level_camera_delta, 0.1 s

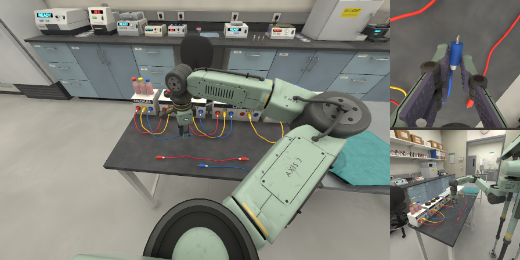R -44 428 376, 0 100 0, 31 0 -95, 13. Base. Head 5 47. Camera 509, 0 73 68, 100 0 0

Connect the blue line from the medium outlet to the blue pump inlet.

R490498523501480500487 B500500500
